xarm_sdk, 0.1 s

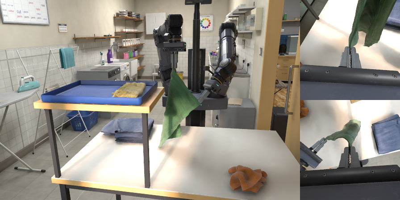R 564 -79 1253, 10 0 -100, -20 -98 -2, 3. L 583 57 1077, 32 -60 -74, -93 -34 -12, 3. Base. Camera 1798 93 1415, -94 -23 -27, -23 97 -3
right.set_servo_cartesian([563.8, -78.9, 1252.6, -178.6, -5.4, -11.4])
right.set_gripper_position(23)
left.set_servo_cartesian([582.5, 57.4, 1077.5, -170.4, -41.5, -76.3])
left.set_gripper_position(21)
base.move(0.0, 0.0, 0.0)

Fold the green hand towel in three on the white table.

right.set_servo_cartesian([566.8, -80.6, 1250.1, -179.6, -6.6, -2.3])
right.set_gripper_position(32)
left.set_servo_cartesian([584.7, 70.9, 1086.8, -169.2, -37.7, -78.1])
left.set_gripper_position(33)
base.move(0.0, 0.1, 0.0)
